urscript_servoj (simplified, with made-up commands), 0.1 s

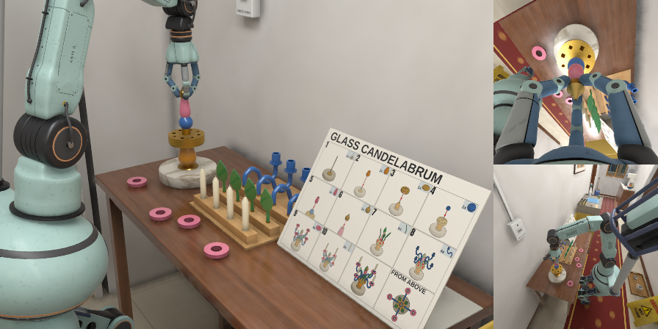R joints -12 2 100 -3 68 74, 408 80 265, -1 -1 -100, 47 -88 0, 20, tips 0 -18 146, 17 6 145, -14 12 146. Torso joints 175. Base. Camera -538 -1146 669, 65 66 -38, 71 -70 -1
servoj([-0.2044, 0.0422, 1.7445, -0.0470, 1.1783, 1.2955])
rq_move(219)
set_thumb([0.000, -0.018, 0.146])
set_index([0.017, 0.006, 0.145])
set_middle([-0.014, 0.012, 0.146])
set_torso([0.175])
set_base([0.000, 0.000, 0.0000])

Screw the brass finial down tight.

servoj([-0.2030, 0.0397, 1.7451, -0.0452, 1.1802, 1.2973])
rq_move(246)
set_thumb([0.001, 0.002, 0.135])
set_index([-0.013, 0.003, 0.128])
set_middle([0.004, -0.014, 0.129])
set_base([0.000, 0.000, -0.0002])
